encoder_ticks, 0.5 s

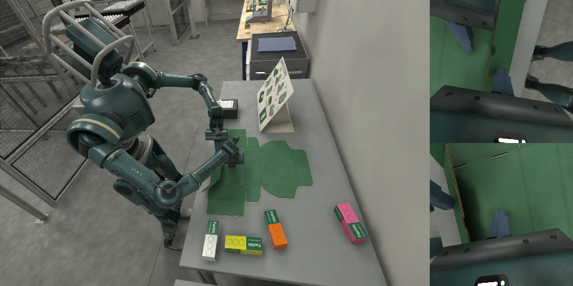R joints 59 23 -73 79 77 -68 -41, 503 -18 898, 1 43 -90, 100 -1 1, 0. L joints 65 33 -82 102 77 -68 -24, 420 30 930, -1 -37 -93, -100 2 0, 0. Torso joints 477. Base. Camera 572 -685 1701, -16 70 -69, 99 11 -11
2716,2310,1218,2947,2926,1277,1584,0,2784,2419,1111,3214,2921,1269,1773,0,477,0,0,2048

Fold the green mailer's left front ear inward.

2707,2302,1211,2928,2925,1281,1575,0,2780,2560,1087,3449,2868,1199,1888,0,476,0,0,2048
